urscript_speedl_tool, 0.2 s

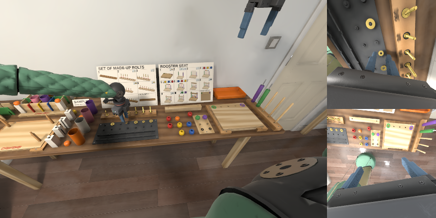R 332 94 529, 0 100 0, 92 0 40, 110. L -249 572 559, 0 100 0, 36 0 93, 27. Base. Camera 618, 0 66 75, 100 0 0

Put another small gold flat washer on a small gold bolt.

speedl(in_tool([0.000, 0.000, 0.000, 0.00, 0.00, 0.00]), a=5) # right
rq_move(0) # right
speedl(in_tool([-0.012, -0.003, 0.000, -0.01, -0.01, -0.10]), a=5) # left
rq_move(193) # left
set_base([0.000, 0.000, 0.00])
